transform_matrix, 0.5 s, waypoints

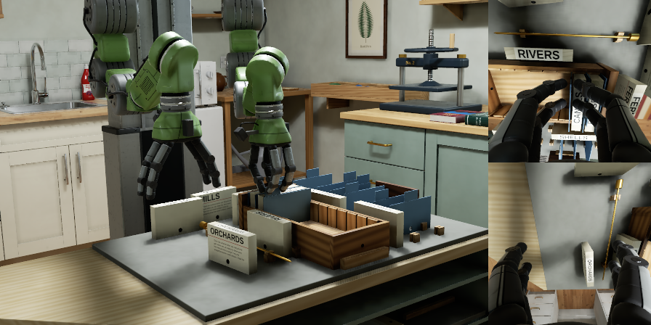R 512 -266 166, 0 0 -100, 0 100 0, 126, tips 18 -74 146, 18 74 147, -18 74 147, -18 -74 147. L 519 -42 131, 4 0 -100, -100 0 -4, 9, tips 18 13 146, 18 -12 146, -18 -12 147, -18 13 147. Base. Camera 1606 -872 446, -81 56 -19, 58 82 -3
right matrix: -1.000 0.004 0.001 0.512 0.004 1.000 0.002 -0.266 -0.001 0.002 -1.000 0.166; gripper: 0.126; thumb: 0.018 -0.074 0.146; index: 0.018 0.074 0.147; middle: -0.018 0.074 0.147; ring: -0.018 -0.074 0.147
left matrix: 0.002 -0.999 0.041 0.519 -1.000 -0.002 -0.002 -0.042 0.002 -0.041 -0.999 0.131; gripper: 0.009; thumb: 0.018 0.013 0.146; index: 0.018 -0.012 0.146; middle: -0.018 -0.012 0.147; ring: -0.018 0.013 0.147
base: 0.000 0.000 0.000

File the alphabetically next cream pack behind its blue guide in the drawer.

right matrix: -1.000 0.004 0.001 0.446 0.004 1.000 0.001 -0.142 -0.001 0.001 -1.000 0.142
left matrix: -0.095 -0.995 0.030 0.517 -0.995 0.095 -0.003 0.059 0.000 -0.030 -1.000 0.157; gripper: 0.016; thumb: 0.018 0.016 0.147; index: 0.018 -0.016 0.147; middle: -0.018 -0.016 0.147; ring: -0.018 0.016 0.147
